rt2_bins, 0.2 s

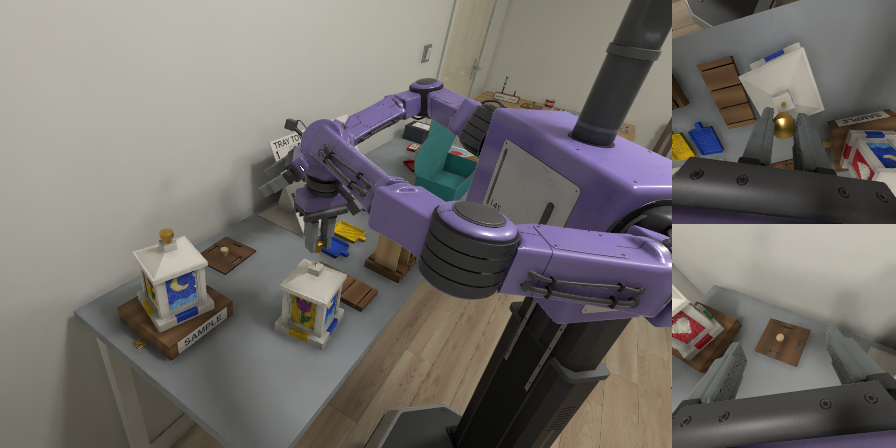R 537 -397 229, 77 -14 -62, -18 -98 0, 90. L 453 -126 230, 0 0 -100, 94 35 0, 25. Base. Camera 597 514 694, -22 -81 -53, -97 20 11

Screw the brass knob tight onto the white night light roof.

0 128 128 128 128 128 128 10 128 127 128 128 128 128 254 128 128 128
